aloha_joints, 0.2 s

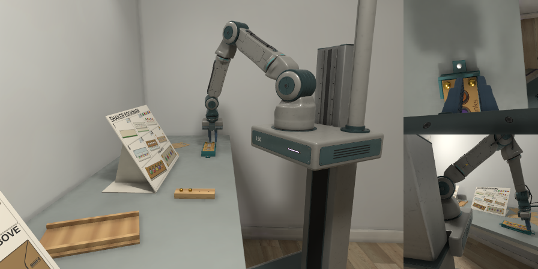R joints 73 48 1 110 -53 16 -84, 173 -509 50, -14 -26 -96, -88 47 0, 20. Torso joints 615. Base. Camera 736 759 362, -36 -91 -20, -93 37 -3
[1.281, 0.830, 0.021, 1.925, -0.921, 0.283, -1.472, 0.19, 0.615, 0.000, 0.000, 0.000]

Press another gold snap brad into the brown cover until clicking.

[1.236, 0.776, 0.026, 1.979, -0.927, 0.287, -1.462, 0.19, 0.615, 0.000, 0.000, 0.000]
